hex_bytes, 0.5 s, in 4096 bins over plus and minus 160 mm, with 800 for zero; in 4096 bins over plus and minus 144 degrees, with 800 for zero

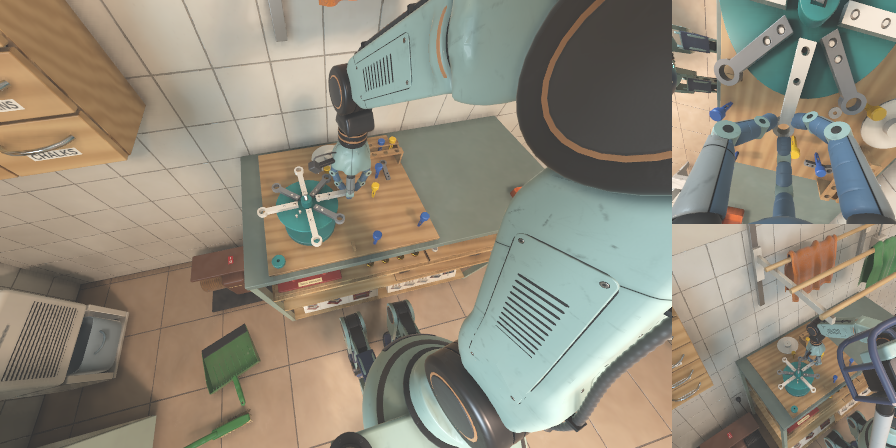R 35 463 371, 1 100 -6, 3 6 100, 20, tips 0 -17 147, 15 9 147, -17 10 146. Base. Camera 596, 0 87 50, 100 0 0

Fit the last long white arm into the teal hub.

8207F6820800800800F727F38027F980B7F18068097FE7F4800800800
